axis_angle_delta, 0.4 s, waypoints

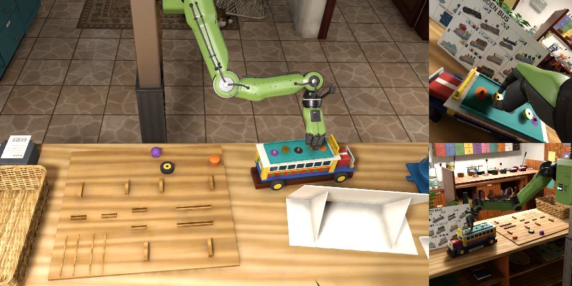R 472 -526 170, 0 -1 -100, 2 -100 1, 9, tips 15 31 125, 16 64 125, 6 44 70, -10 42 62. Base. Camera 1 -1477 1172, 9 69 -72, 100 -8 4

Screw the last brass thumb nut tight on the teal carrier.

position: 0.0 0.0 0.0; rotation: 0.19 0.98 -0.05 0.7; gripper: 1.6; thumb: -0.3 -0.4 0.0; index: 0.1 0.5 0.0; middle: 0.0 0.0 0.0; ring: 0.0 0.0 -0.1
base: 0.0 0.0 0.0
